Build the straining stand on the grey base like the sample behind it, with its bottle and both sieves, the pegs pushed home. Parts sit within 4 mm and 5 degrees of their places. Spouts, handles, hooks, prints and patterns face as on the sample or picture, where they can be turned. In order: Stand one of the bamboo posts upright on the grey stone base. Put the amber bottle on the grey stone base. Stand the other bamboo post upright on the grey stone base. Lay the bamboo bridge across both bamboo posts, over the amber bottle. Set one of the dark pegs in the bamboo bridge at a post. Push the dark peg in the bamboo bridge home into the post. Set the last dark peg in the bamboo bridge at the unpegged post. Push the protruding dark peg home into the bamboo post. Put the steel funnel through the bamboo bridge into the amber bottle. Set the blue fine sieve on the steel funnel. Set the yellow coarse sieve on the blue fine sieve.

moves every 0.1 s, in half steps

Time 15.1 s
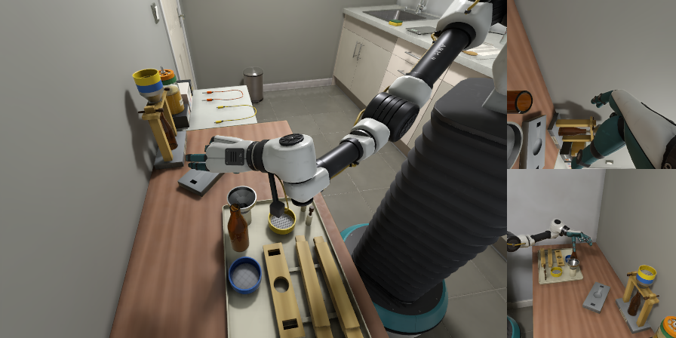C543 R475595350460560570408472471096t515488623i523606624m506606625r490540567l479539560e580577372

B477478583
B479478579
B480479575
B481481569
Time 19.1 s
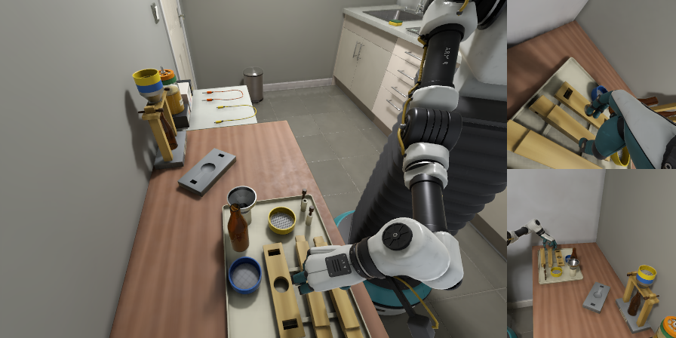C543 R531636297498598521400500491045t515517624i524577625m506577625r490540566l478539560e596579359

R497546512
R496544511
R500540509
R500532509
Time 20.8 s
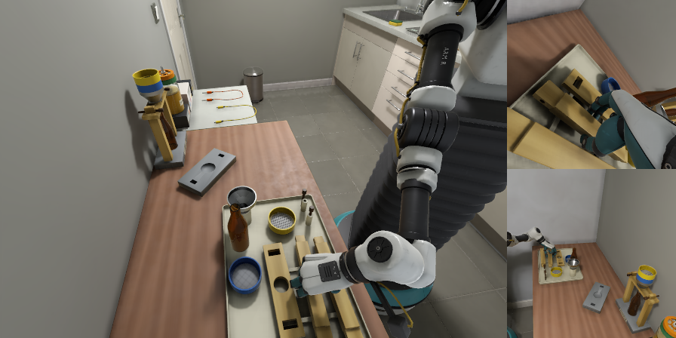C543 R531649300498598520400500491031t515523624i524569626m506569626r490540566l478539560e595579360

Rt500499500i500497500m500495500
Rt501508499i499496499m500496499r500500499
Rt503525493i498489497m500490496r500500497l501501498
Rt505540484i497482494m499484492
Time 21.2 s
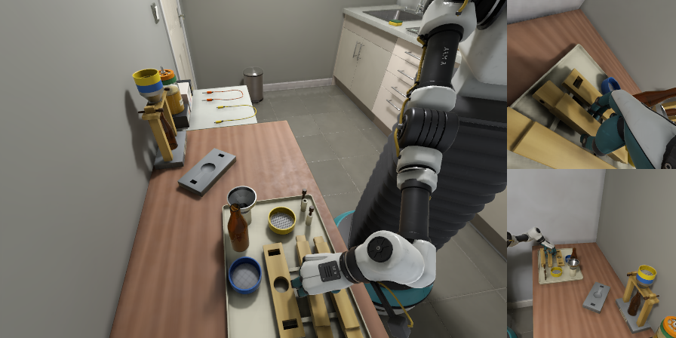C543 R531649300498598520400500491027t515525624i523567625m506567625r490540564l479539558e595579360

Rt505542481i498480493m499481491r500500497l501501497
R503484501501500502500t505542481i498478492m499479491r500500497
R502464504503500501500l500500498
R497446512507496501500m500479490r500500497l500500498
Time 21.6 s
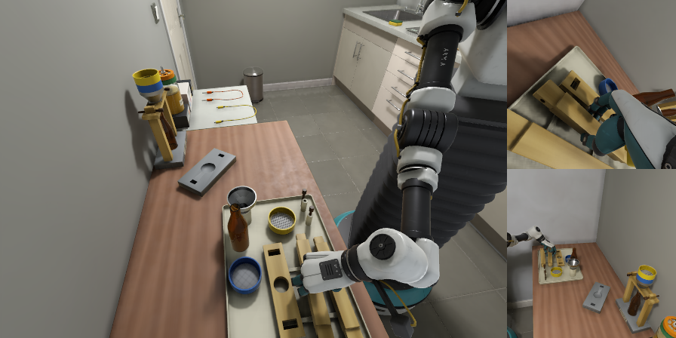C543 R531645300498598521400500491026t515526624i525567625m506567626r490540561l479540556e596580361

R489432529516490501500l500500498
R480436547526486503500
R474448557531482505500r500501497l500501498
R473464561535482504500
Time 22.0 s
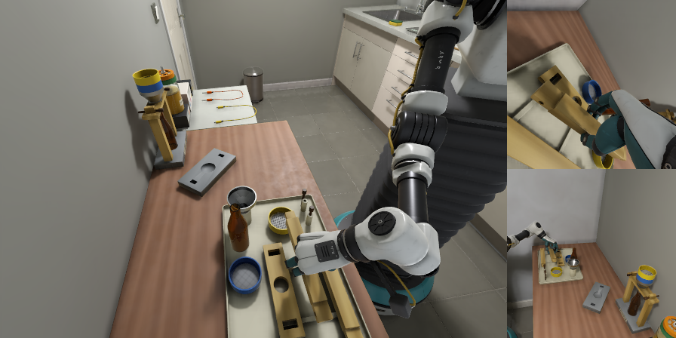C543 R526635310492593537402500480026t515526624i525566625m508567625r490541558l478541553e595585365

R474468563537480503500
R473466561537480503500r500501498l500501498
R474468563537480504500
R474468563537482504500
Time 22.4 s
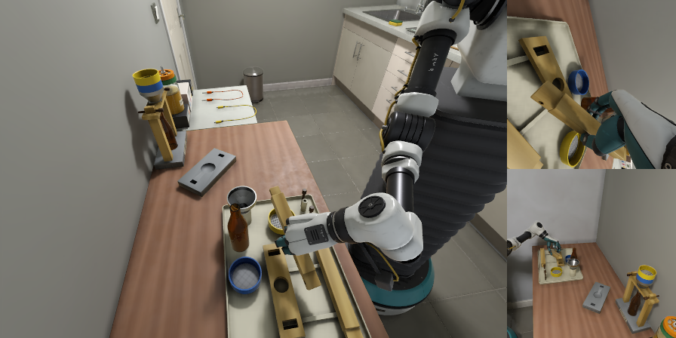C543 R520628323484580558405504468026t515526624i525566625m508567625r490542556l478542551e593588370

R474468563537482503500r499502499
R475468560535482504500
R475468560537480503500
R475468560537480503500
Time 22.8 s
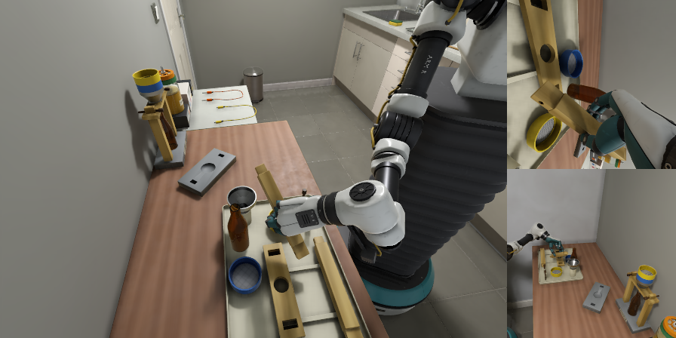C543 R514622336474563573410512458026t515526624i525566625m508567625r490543555l478542551e591592377

R474468558537482503500
R476468558537482503500
R477468555537482503500
R476468553537484503500
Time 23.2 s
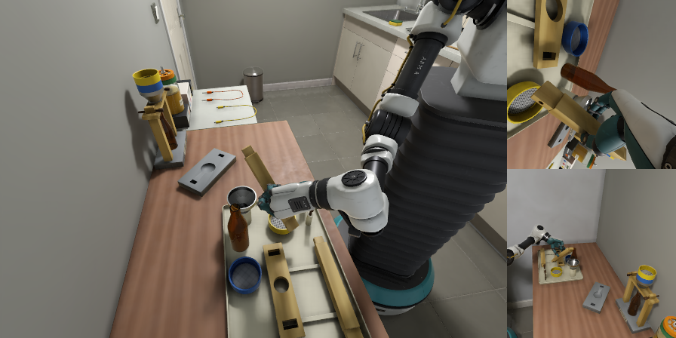C543 R508616347464543583416522451026t515526624i525566625m508567625r490543555l478542551e589595384

R476468553537484503500
R476468551537484503500
R477468550538482502500
R476468547538484502500
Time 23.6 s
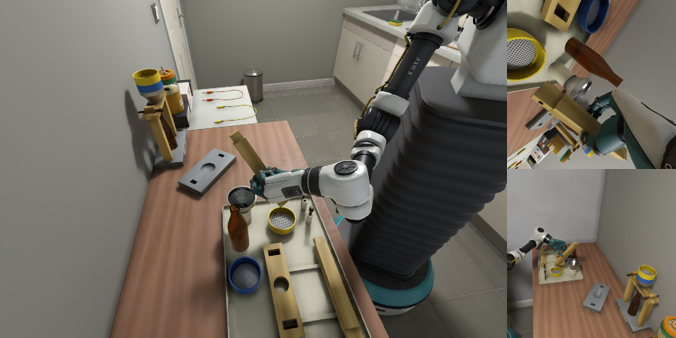C543 R503609358453520586421535449026t515526624i525566625m508567625r490543555l478542551e586597392

R473470546538484502500t506542480
R472472544537486503500
R470474545537486504500
R470474540537486504500
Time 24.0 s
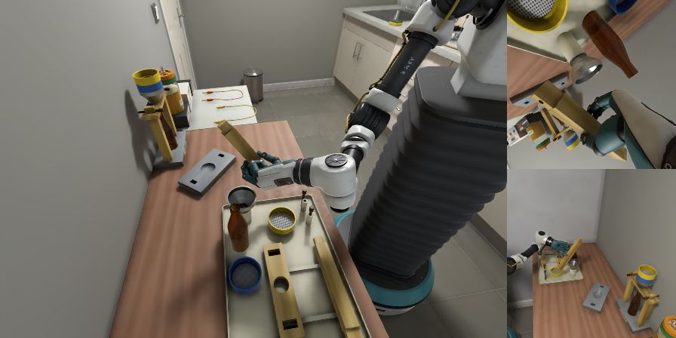C543 R496604366445497583425546452026t516526624i525566625m508567625r490543555l478542551e583598400

R468476539537484504500
R466478536537484504500
R466480536537486504500
R467480533539486504500
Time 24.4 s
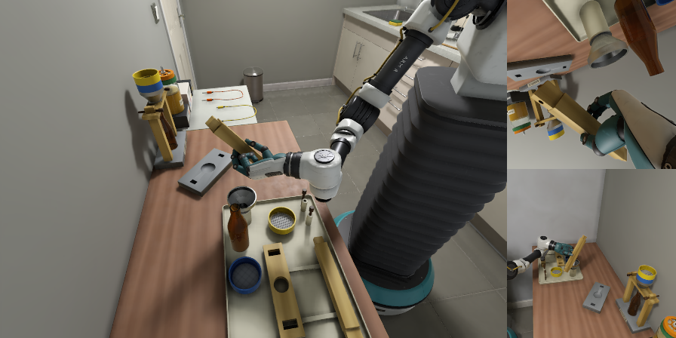C543 R488599373437475573428556458026t516526624i525566625m508567625r490543555l478542551e579598409

R466484531539486504500
R467486529538488502500
R469488528538488502500
R470488525539488504500
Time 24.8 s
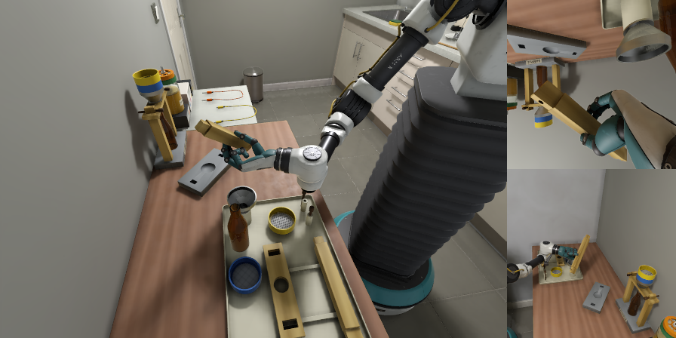C543 R481596378432456558431565468026t516526624i525566625m508567625r490543555l478542551e575597417

R470490525539488504500
R471492523537490504500
R473494522538490506500
R476496520540492505500
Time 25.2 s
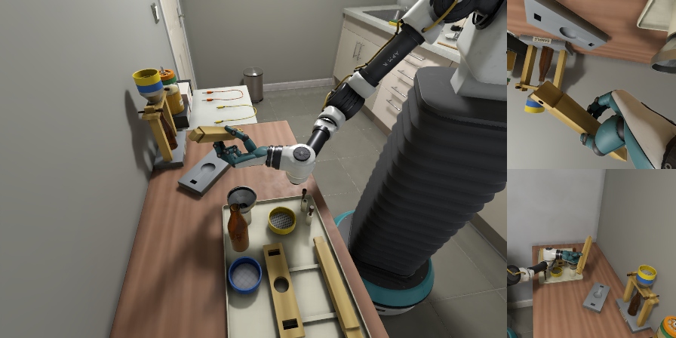C543 R475595382430440539430569481026t516526624i525566625m508567625r490543555l478542551e572594425

R478496519540492505500
R477496517540492505500t507542480
R477500517538492506500
R479500516538494506500
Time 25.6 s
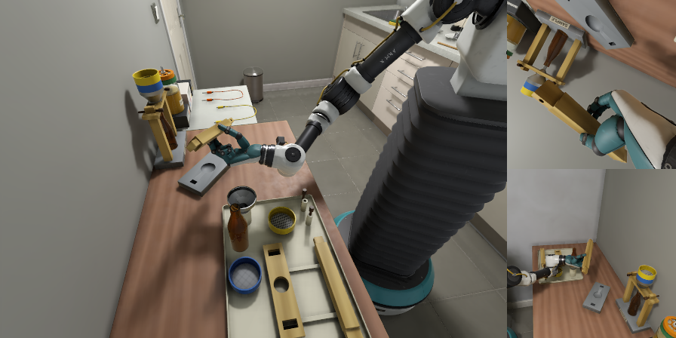C543 R470595384431430517428569497026t517526624i525566625m508566625r490543555l478542551e569592430

R481500516540494505500
R480500514539494504500
R480502514539494504500
R480502514539494504500
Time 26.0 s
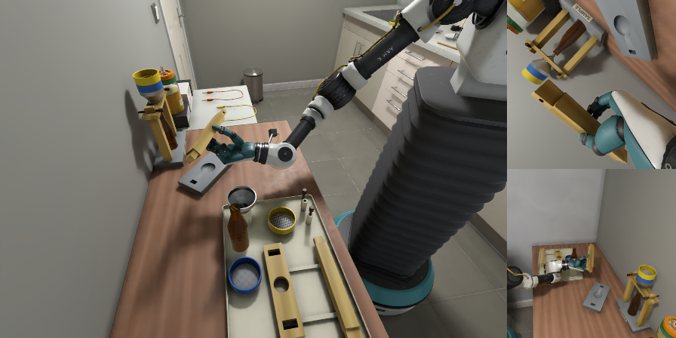C543 R466596386433426495426566513026t517526624i525566625m508566625r490543555l478542551e567589434

R482504513541494503500
R482502513541494503500
R484502512539494504500
R484502512539494504500
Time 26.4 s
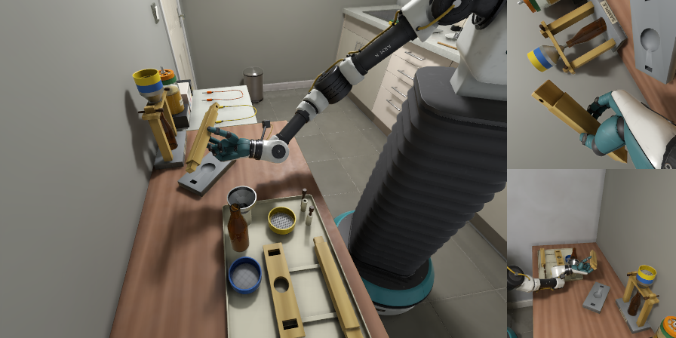C543 R462598388436429471423558527026t517526624i525566625m508566625r490543555l478542551e564586438

R483502510539494504500
R483502510539494504500
R486502507535496504500
R489500505528496502500
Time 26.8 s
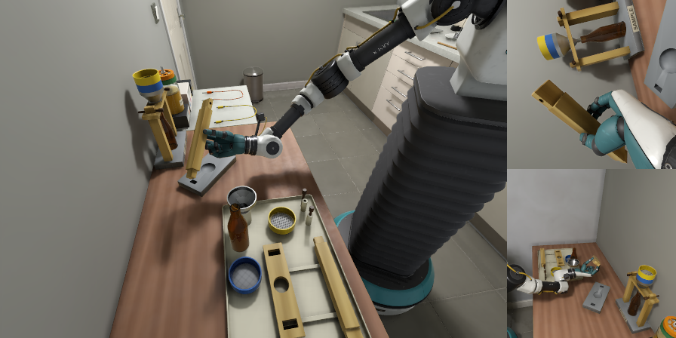C543 R458599389439437452421548538026t517526624i525566625m508566625r490543555l478542551e562582441

R493500503521498501500
R496498502513498500500
R500496500
hold
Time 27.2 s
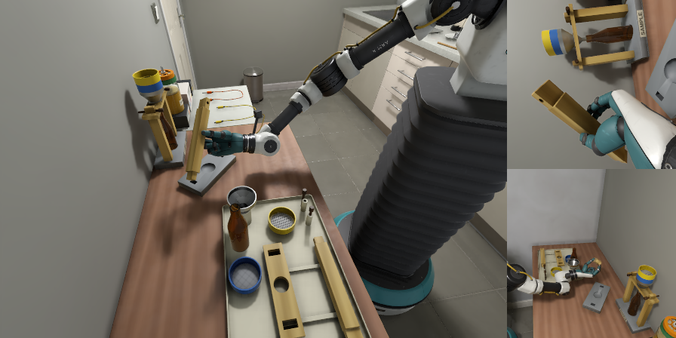C543 R457600390439441446420545541026t517526624i525566625m508566625r490543555l478542551e561581442

hold
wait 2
R503496496501500502500
hold
hold
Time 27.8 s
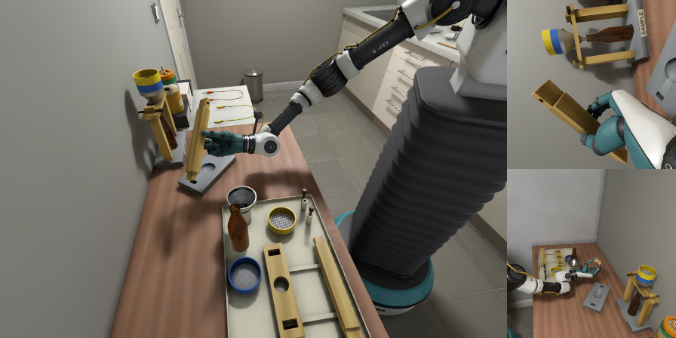C543 R457600389440441446420544541026t517526624i525566625m508566625r490543555l478542551e561581442

hold
R495498503516498501500
R487500506532496503500
R483502510541496503500
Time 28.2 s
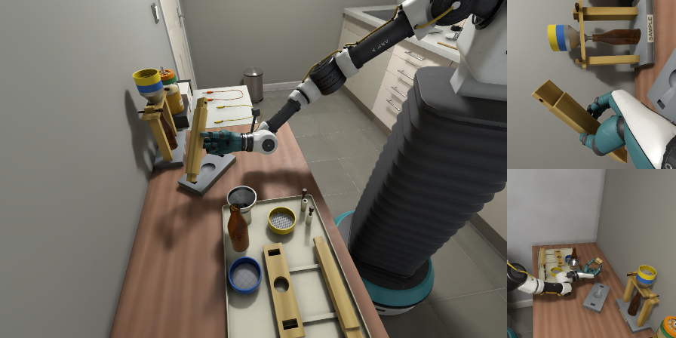C543 R455601390441449437419537545026t517526624i525566625m508566625r490543555l478542551e560580443

R483504510541496503500
R484504508540496505500
R483502506542496505500
R483502506541496503500
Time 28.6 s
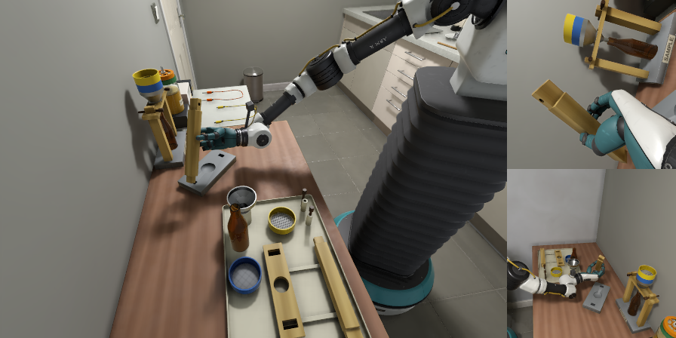C543 R451604391444467424417521552026t517526624i525566625m508566625r490543555l478542551e557576444

R483502506541496503500
R485502505542496505500t505542481
R485502505542496505500
R486502504539496504500
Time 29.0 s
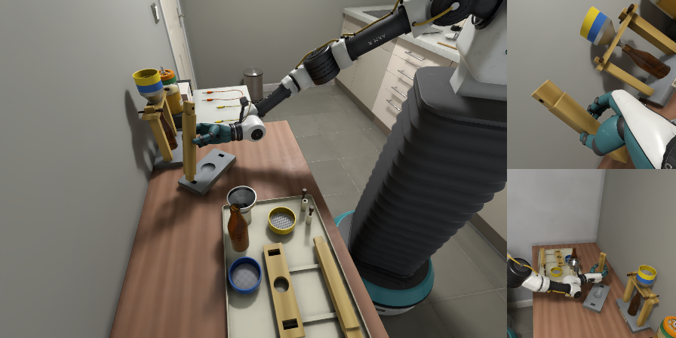C543 R448606392447488416415504553026t516526624i525566625m508566625r490543555l478542551e554572445

R486504504537496503500
R488504503532496503500
R492508502526498503500
R498518501514500502500
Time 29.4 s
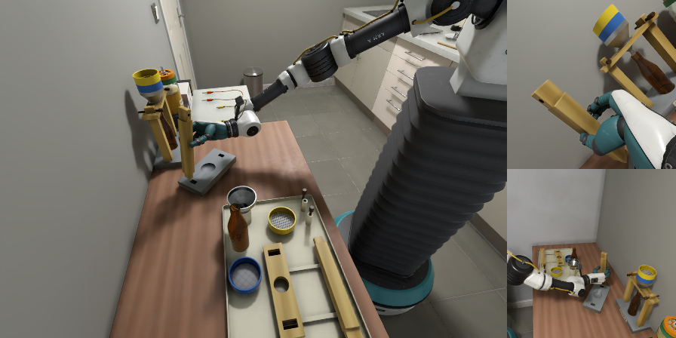C543 R445609393449505414414491550026t516526624i525566625m508566625r490543555l478542551e552569444

R502524499
R505518497502500499500
R505504497
hold
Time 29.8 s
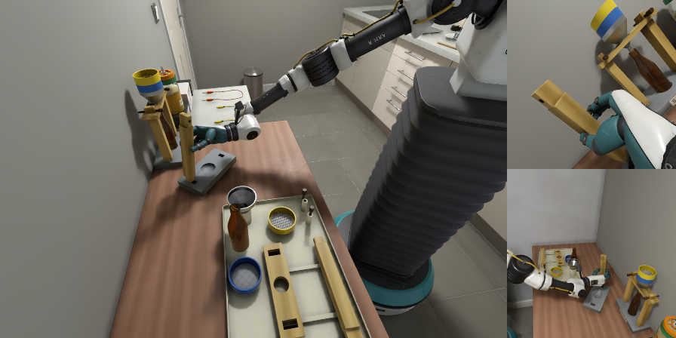C543 R444613393449506414414491550026t516526624i525566625m508566625r490543555l478542551e552571441

hold
hold
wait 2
R508492498
hold
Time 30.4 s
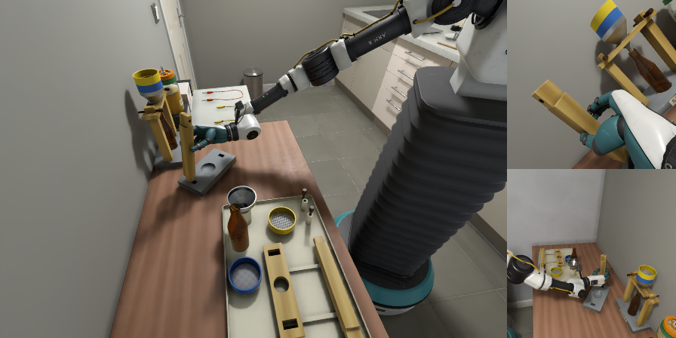C543 R445613393449506414414491550026t516526624i525566625m508566625r490543555l478542551e552571441

R506492499
hold
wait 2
R508506503
R511514506501498502500
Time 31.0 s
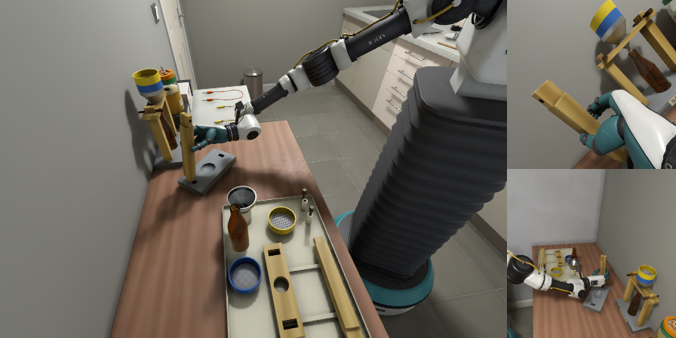C543 R445614394449506414414491550026t516526624i525566625m508566625r490543555l478542551e552571441

R511516504
R509504500
R513498499
R515496499t505542480i496480493
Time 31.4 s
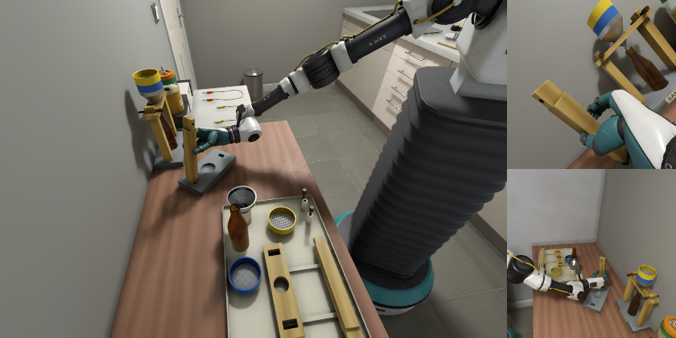C543 R446617394450506414414490549026t516526624i525566625m508566625r490543555l478542551e552572439

R515496499
R515496499
R512494497501500497500
R506494493504500494500
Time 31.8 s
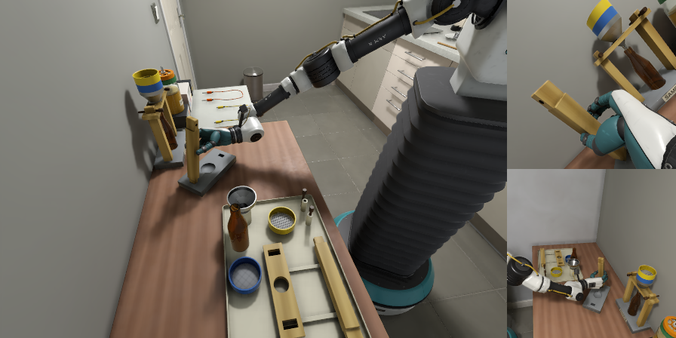C543 R448617394450507414414491549026t515526624i525566625m508567625r490543555l478542551e553573442

R491494491506500489500
R481496487508500483500
R475496485510500480500
R478498486511500481500
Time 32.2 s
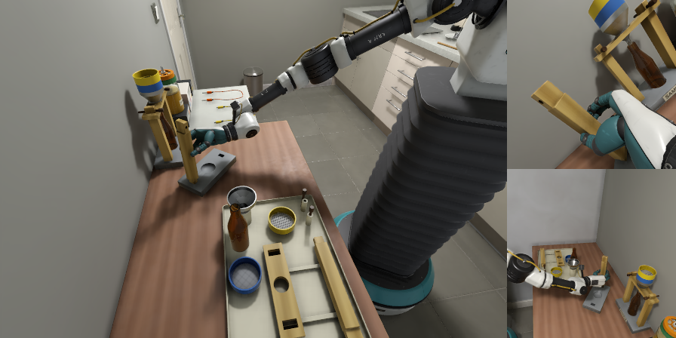C543 R443617392451517414413498549026t516526624i525567625m508567625r490543555l478542551e551569441

R488498493
hold
hold
hold
R506504499
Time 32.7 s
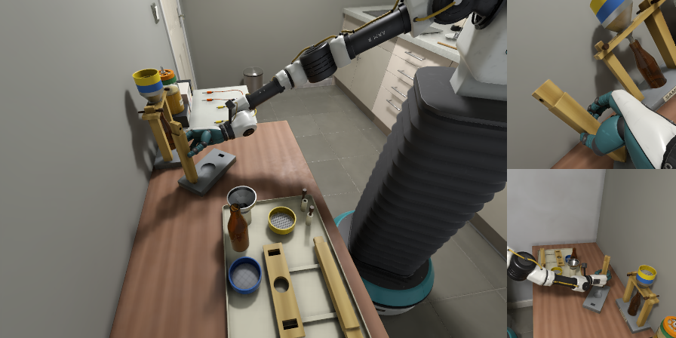C543 R441618392452520415413499549026t516526624i525567625m508567625r490543555l478542551e550568440

R505514497
R505522497
R505524497
R506524499
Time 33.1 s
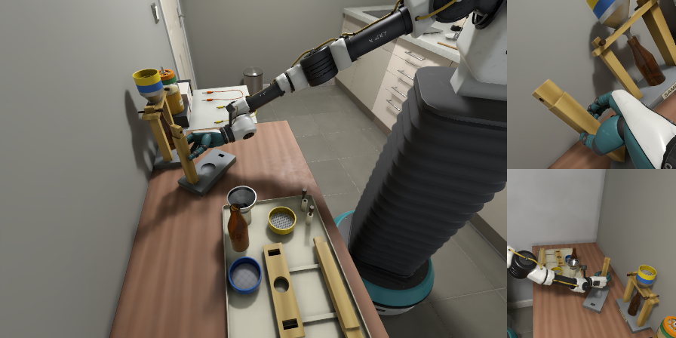C543 R441621392452520415413499549026t517526624i525567625m508567625r490543555l478542551e549569434

R510524498
R510520498502500499500
R508514498t501541481m497478490
R506498499
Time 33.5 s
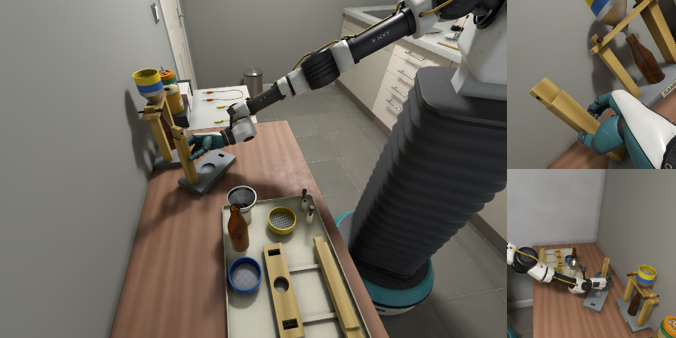C543 R441623392452519414413498549026t521526624i525567625m508566625r490543555l478542551e548569428

R506486499
R507486497t499541481
hold
R507488497
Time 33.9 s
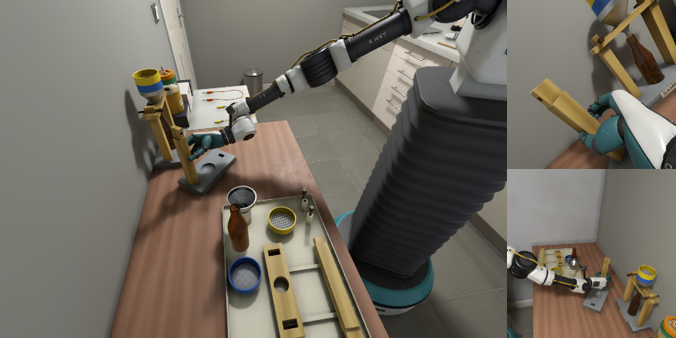C543 R441622392452520415413499549026t519526624i524567625m507567625r490543555l478542551e549570435

hold
Rt500541481m498479490
Rt499522493i499489497m499489496
Rt501500500i501500500m501500500
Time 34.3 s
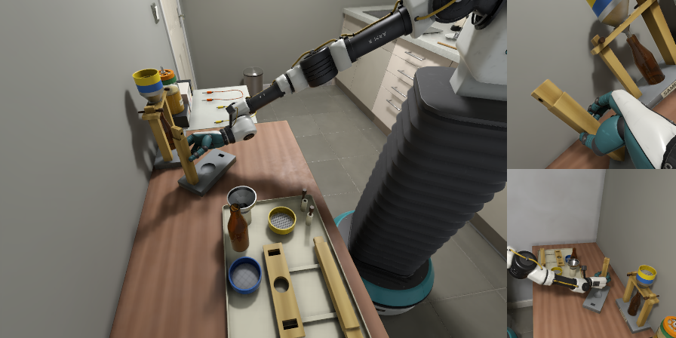C543 R441622391452520415413499549027t517525624i524567626m506567625r490543555l478542551e549570435

Rt501498500i500502500m501502500
Rt501497500i500504500m501504500
Rt500491500i499510500m500510500r500499502l500499501
Rt498489500i500511500m500511500r501496504l501497503
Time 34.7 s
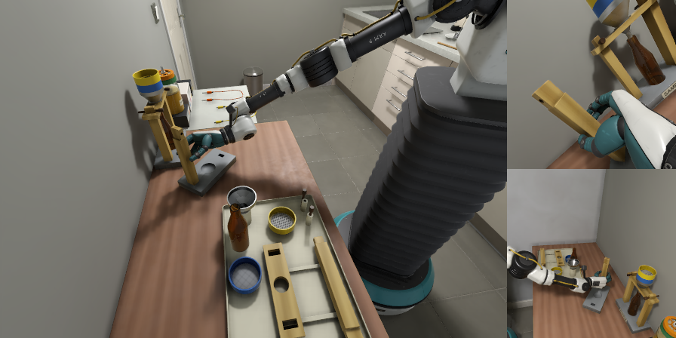C543 R441622391452520415413499549041t518519625i524574626m507574626r490543557l478541551e549569435

Rt498493500i500506500m500507500r500499505l500499504
Rt498499500m500502500r500499503l501499503
Rr500500506l500501504
Rl501499504
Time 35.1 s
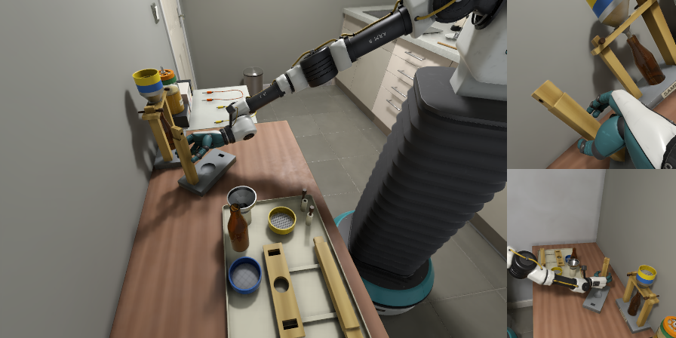C543 R441622391452520415413499549049t516515625i524578626m507579626r490540563l478540556e549570435

Rt499501500r500500505l501499504
Rr500500502
hold
hold
R517490517498500501500t500499500i500501500
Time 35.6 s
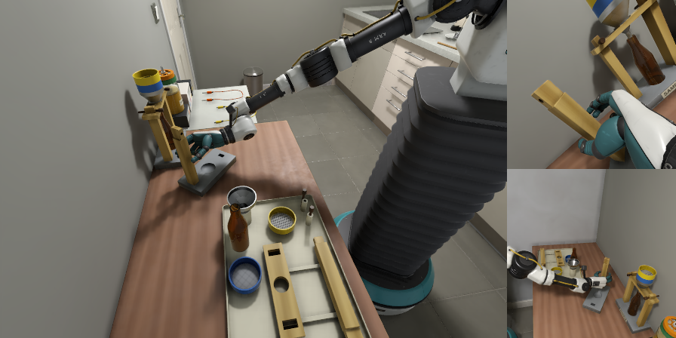C543 R441622391452520415413499549048t515515625i524578626m507579626r490540566l479539559e549570435

R527486534496500500500
R537482545486502498500
R540480543476502496500
R537482531466502494500
